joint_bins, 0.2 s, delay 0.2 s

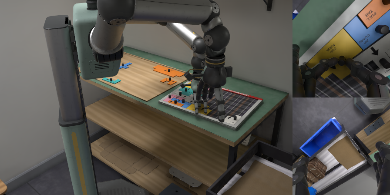R joints 3 126 -6 115 -72 32 27, 383 -501 339, 0 0 -100, 0 100 0, 126, tips 0 -75 145, 23 74 147, 0 74 147, -23 74 147. L joints 84 10 -109 81 -67 -1 63, 524 10 39, -1 -4 -100, 14 99 -4, 13, tips 0 17 144, 23 -85 142, 0 -14 146, -23 -79 144. Torso joints 798. Base. Camera 13 -1349 873, 15 86 -48, 98 -20 -5

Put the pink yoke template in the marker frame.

128 128 128 128 128 128 128 255 128 128 128 128 128 128 128 128 128 128 128 128 129 129 129 130 127 128 129 52 128 127 128 128 126 127 128 128 128 128 124 125 128 128 128 128
